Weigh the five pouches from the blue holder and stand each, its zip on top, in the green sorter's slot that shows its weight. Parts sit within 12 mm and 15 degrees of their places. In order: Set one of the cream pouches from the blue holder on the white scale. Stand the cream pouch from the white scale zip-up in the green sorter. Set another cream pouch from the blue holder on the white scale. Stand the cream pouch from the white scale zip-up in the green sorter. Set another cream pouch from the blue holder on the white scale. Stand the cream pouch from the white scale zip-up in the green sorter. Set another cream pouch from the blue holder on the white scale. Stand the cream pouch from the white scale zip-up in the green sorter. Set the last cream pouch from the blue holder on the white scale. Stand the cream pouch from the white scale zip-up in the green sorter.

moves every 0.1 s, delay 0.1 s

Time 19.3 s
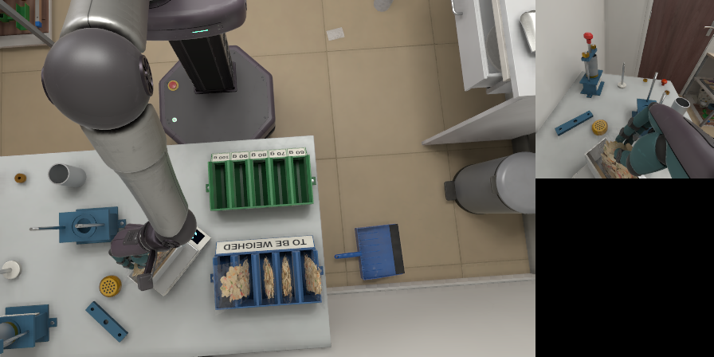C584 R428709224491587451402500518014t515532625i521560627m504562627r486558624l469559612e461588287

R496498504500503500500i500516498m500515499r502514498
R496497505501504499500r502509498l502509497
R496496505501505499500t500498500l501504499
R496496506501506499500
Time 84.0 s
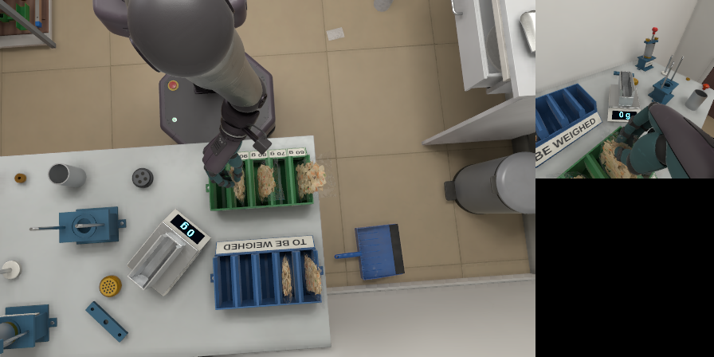C584 R483711273524589460415500448002t515538624i520555625m504554625r487550622l473552609e483583297

R500516502t500503499i500499500m500501500r500503500l499503500
Rt500498500i501504501m500504500r500508500l499508500
Rt500494500i501506500m500507500r500510499l500509500
Rt500494500i500506500r500508499l500507500
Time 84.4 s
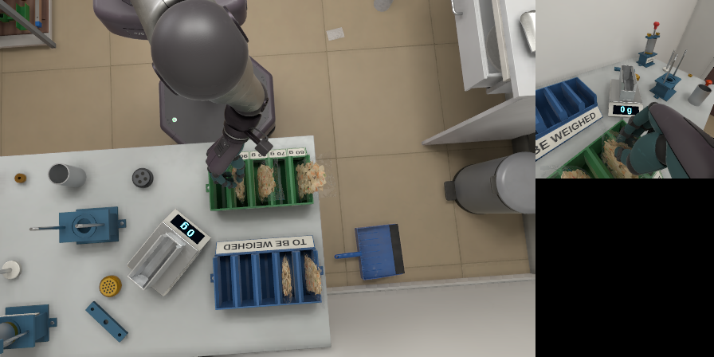C584 R484719273524589460415500448003t515538624i521556625m504556625r487553622l472555609e486589295

Rr500506500l500506500
Rl500504500
R501499501
R503499501
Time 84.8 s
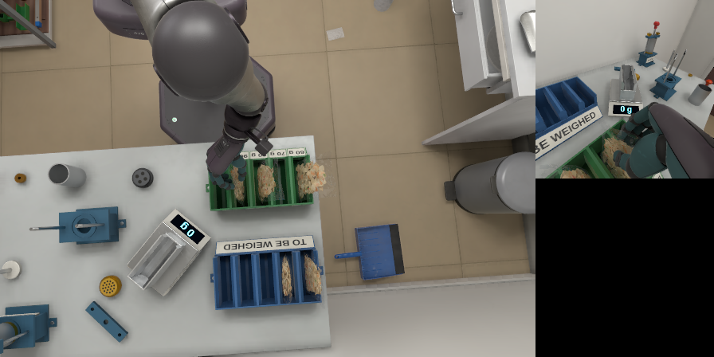C584 R484719273524589460415500448014t515532624i521562625m504562625r487562622l472564609e486590295

R506499501
R507499501
R507500501
R506500501
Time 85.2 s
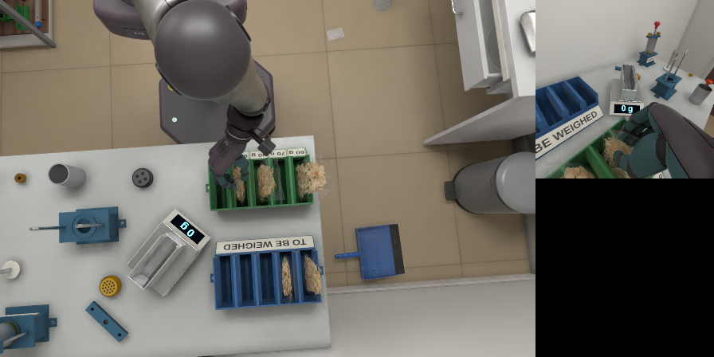C584 R486719273524589460415500448015t515532624i521562625m504562625r487563622l472565609e487590295

hold
hold
hold
hold
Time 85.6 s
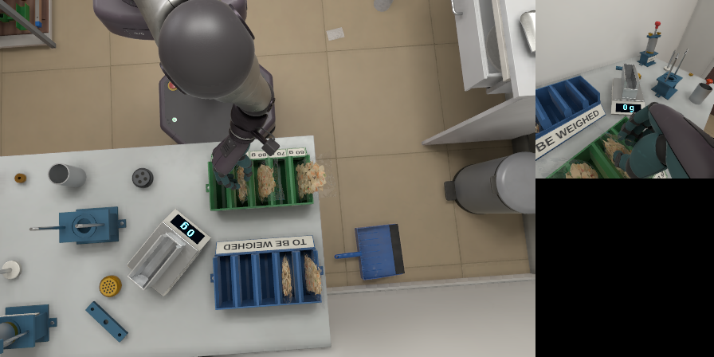C584 R487719273524589460415500448015t515532624i521562625m504562625r487563622l472565609e487590295

hold
R500494501
R501489501
R503479502
R505472502
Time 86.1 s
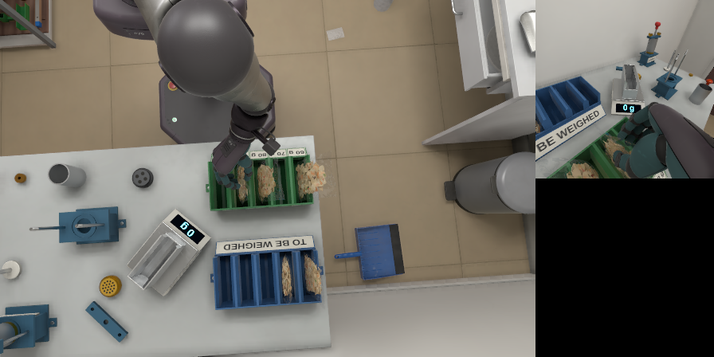C584 R488718273524589460415500448015t515532624i521562625m504562625r487563622l472565609e487588296

R505464501
R504461501
R506462501500502500500
R512467501499504500500t500504500i500496500m500496500r500495500l500495500
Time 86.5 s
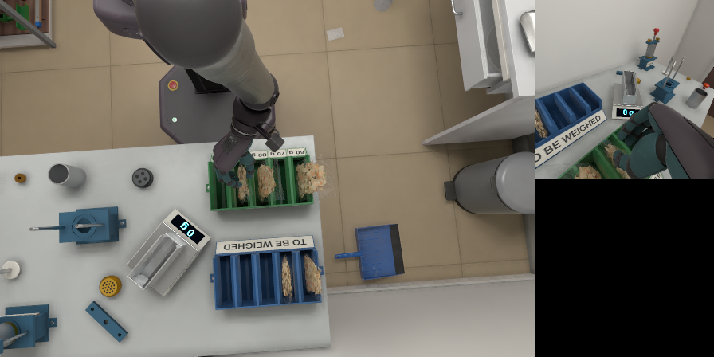C584 R489708274524589460415500448015t515532624i521562625m504562625r487563622l472565609e484579301

R527476500499509499500
R543484500498514499500t500500501i501500500m501500500r500494500l500494500
R557492500498519499500t500504499i500498499m500499499r500498500
R564499502498522499500t500502500i500498500m500499500r500501500l500501500
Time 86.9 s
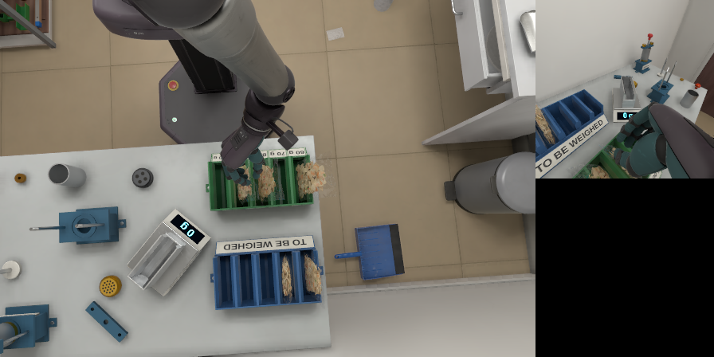C584 R496699273521588457411500455009t515535624i521559625m504559625r487558622l472559609e484572306

R566506503499523499500t500504499i500498500r500501500
R562512503499521499500t500504499i500498500m500498500
R549522503499517500500t500499500i500501500m501500500
R533530502499512500500t500498501i500500501m500500501
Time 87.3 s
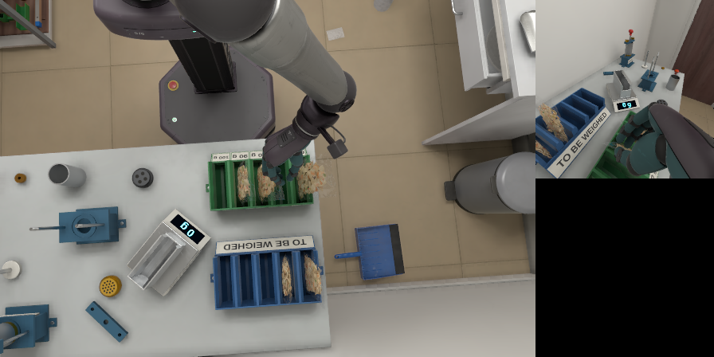C584 R516700273511587452403500477004t515538624i521557625m504557625r487558622l472560609e494581306

R515537501m500500501
R500538500
R484530500m500500499
R473518499i500500499
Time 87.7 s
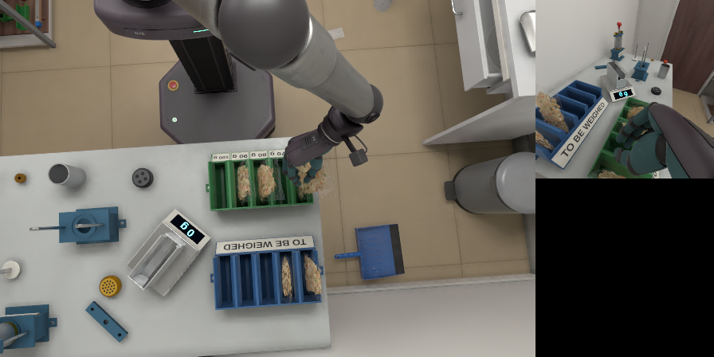C584 R524711273505587450401499488006t515536624i521557626m504557626r487558622l472560609e502594304

R469507499
R471501499
R475499499
R478498500
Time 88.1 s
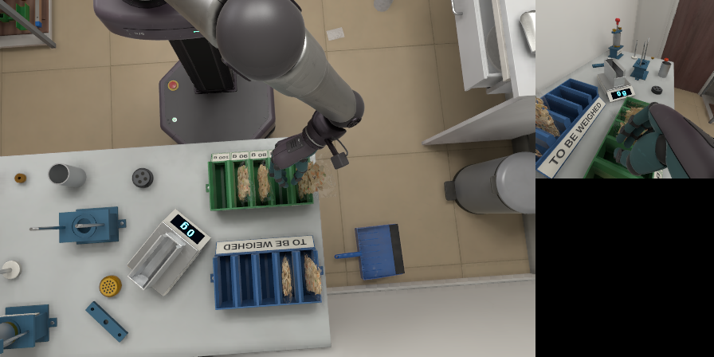C584 R516715273506587450401500488006t515536625i521557625m504558625r487558622l472560609e501595302

R480498500
R484498500
R486499500
R488499500
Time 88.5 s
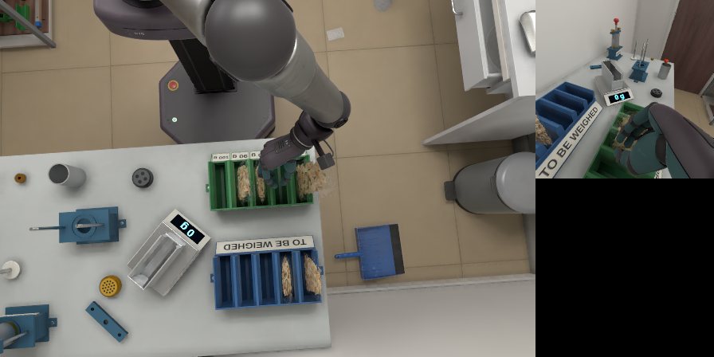C584 R510715272506587450401500488006t515536625i521557625m504558625r487558622l472560609e498593301

R489499500
R491499500
hold
hold
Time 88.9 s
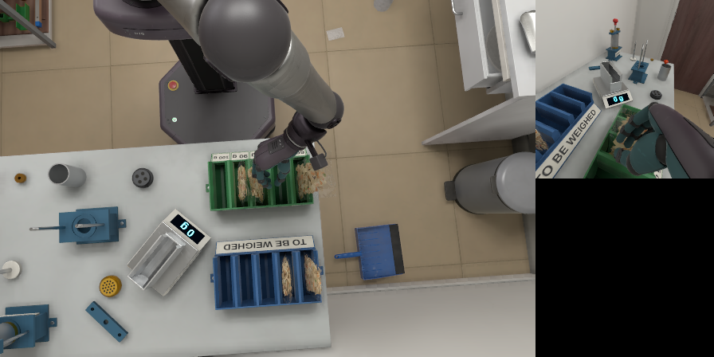C584 R507715272506587450401500488006t515536625i521557625m504558625r487558622l472560609e497592301

hold
R498499501
hold
hold
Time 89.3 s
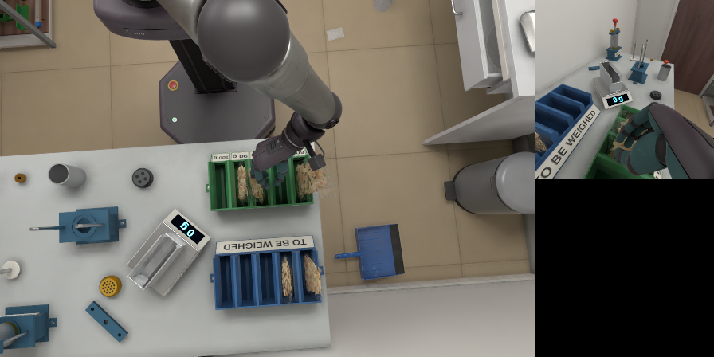C584 R506715272506587450401499488006t515536625i521557625m504558625r487558622l472560609e497592301

hold
R502499501
R505499501
R509498502
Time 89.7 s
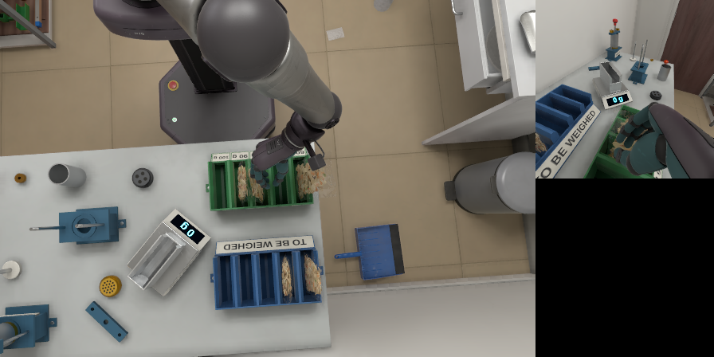C584 R506715272506587450401499488006t515536625i521557625m504558625r487558622l472560609e497591301

R511497502
R511495502
R509492502
R506486501
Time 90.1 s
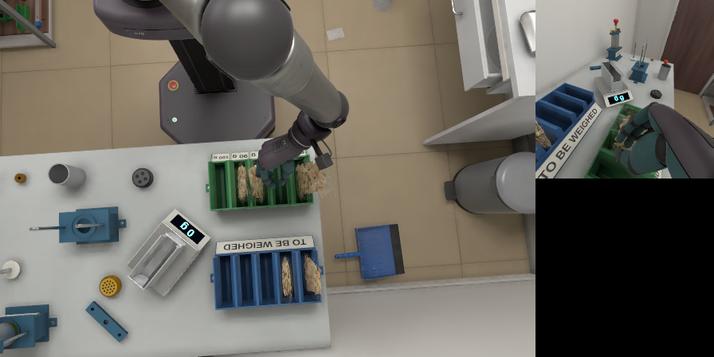C584 R510714272506587450401499488006t515536625i521557625m504558625r487558622l472560609e498592301

R504480501
R503471501
R502464499
R502464492500498500500
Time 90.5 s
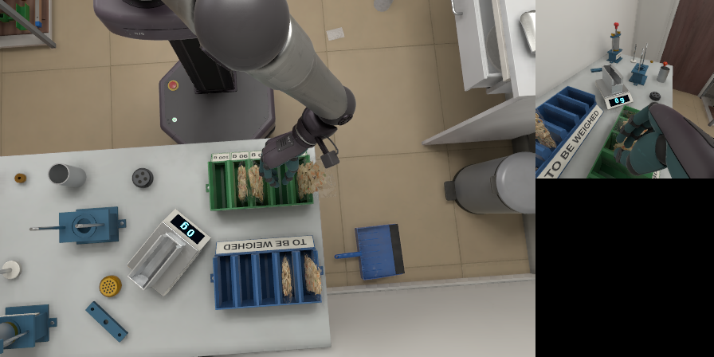C584 R511709272506587450401499488006t515536625i521557625m504558625r487558622l472560609e496588303

R502468481500496500500t500494500i500506500m500506500r500506500l501506500
R502477465500493500500t500488500i500512500m500512500r500509499l500509500
R502485450500490500500r500510500l500509500
R501493438500488500500r500507500l500506500
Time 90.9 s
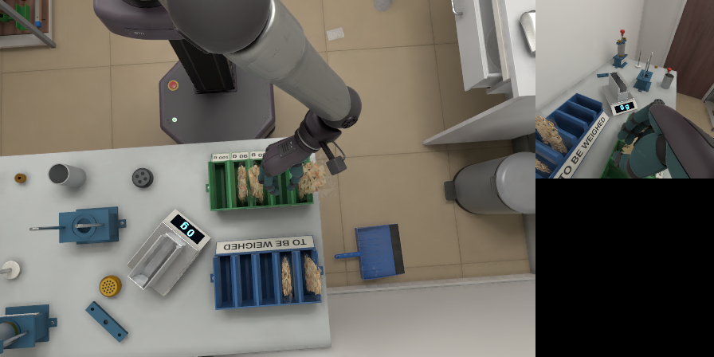C584 R513699265508587451401499483022t515528625i521565625m504566625r487564621l472567609e491581304

R501499433500487500500
R501507435500487499500
R501515440499488499500
R500525454499490499500
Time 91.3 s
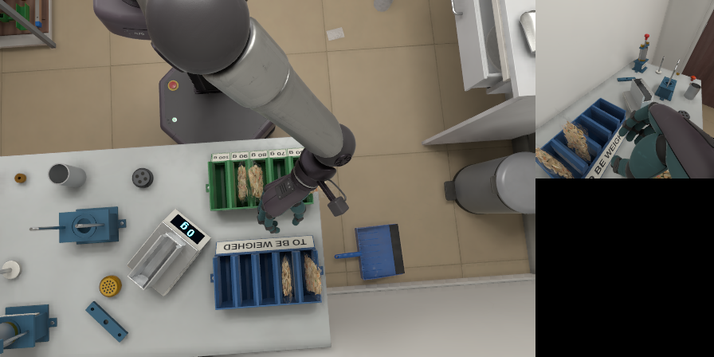C584 R514699245515587453405500470030t515524625i521569625m504569625r487570622l472571609e486582299

R500531468
R499530483500496500500
R499523493
R499514499
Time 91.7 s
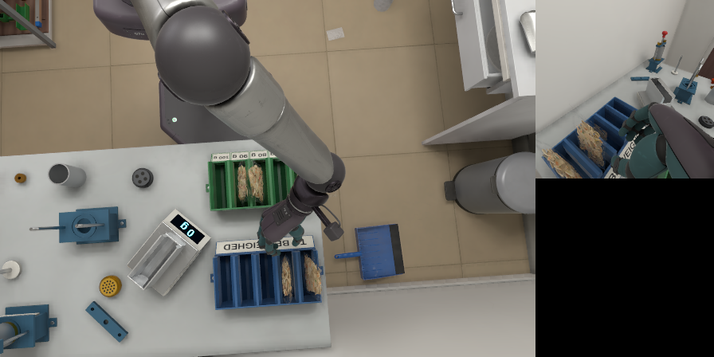C584 R514708234518587454407500463030t515524625i521569625m504569625r487570622l472571609e486591294

hold
R499502501
hold
hold
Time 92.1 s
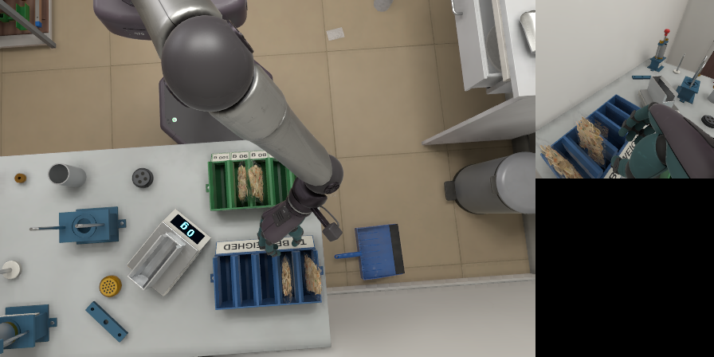C584 R514710234518587454407500462030t515524625i521569625m504569625r487570622l472571609e487594293

R499504500
R499510498
R499519495
R499525491
R500523485
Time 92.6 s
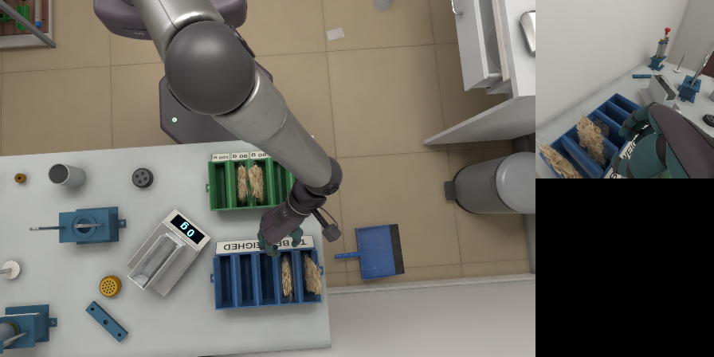C584 R514713233518587454407500462030t515524625i521569625m504569625r487570622l472571609e488596292

R500518480
R500510475
R500505472
R499501470e498514495
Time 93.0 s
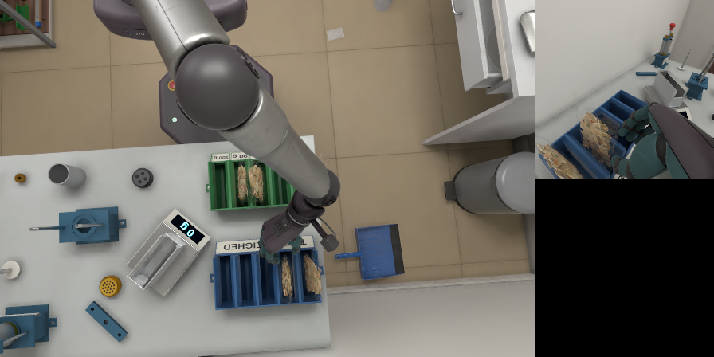C584 R515719229518587454407500462030t515524625i521569625m504569625r487570622l472571609e488603290

R499500471
R499498472
R500499474
R501499478
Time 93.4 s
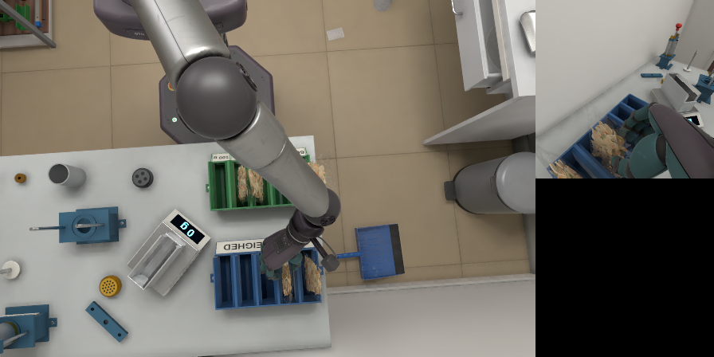C584 R515720218518587454407500462030t515524625i521569625m504569625r487570622l472571609e487608288

R501499483
R501499490
hold
hold
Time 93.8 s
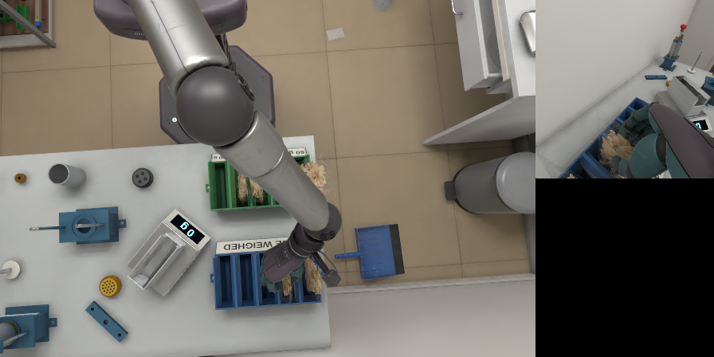C584 R515720212518587454407500462030t515524625i521569625m504569625r487570622l472571609e487611287

R499498500t500506500i500496500m500496500r500495500l500495500
hold
Rt500506500i500496500m500496500r500495500l500495500
Rt500505500i500496500m500496500r500495500l500495500
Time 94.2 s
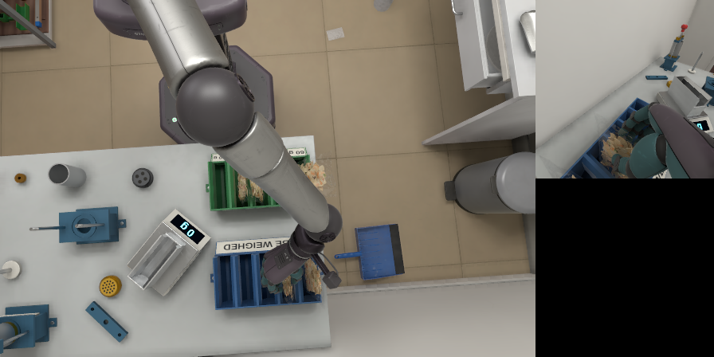C584 R516720211518587454407500462025t515527625i521567625m504567625r487567622l472569609e486611287

Rt500505500i500496500m500496500r500495500l500495500
Rt500506500i500495500m500495500r500495500l500495500
Rt500506499i500495500m500495500r500495500l500496500
Ri500494500m500495500
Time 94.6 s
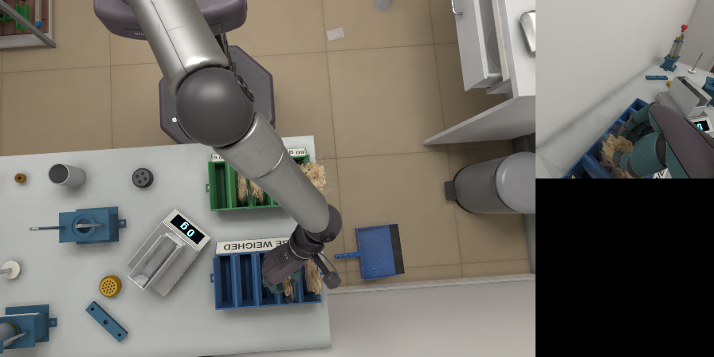C584 R515720211518587454407500462016t515532625i521564626m504562625r487560622l472562609e486611287

Rt500503499i500497500m500499500r500497500l500497500
Rt501508498i500496498m500499499r500497500l500497500
Rt501510498i499496498m500498499
Rt501509498m500498499
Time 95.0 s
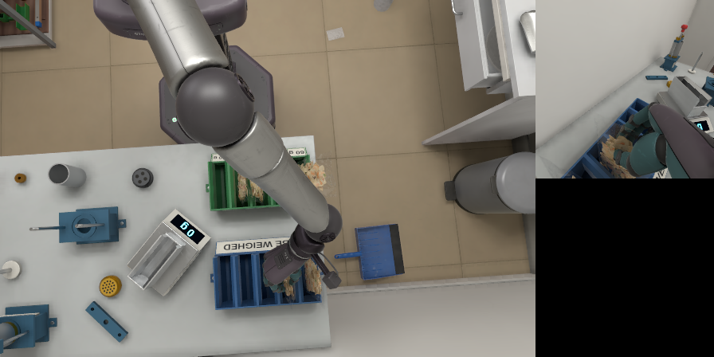C584 R516720211518587454407500462010t515535625i521560626m504560625r487556622l472558609e486611287

hold
R499498501
R499496501
R499493501
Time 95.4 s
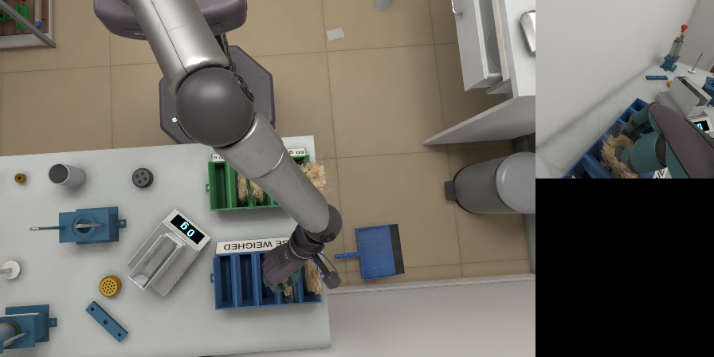C584 R516720211518587454407500462005t515539624i520559625m504559625r487555622l472557609e486611287

R499488501
R500480501
R500472501
R500461501
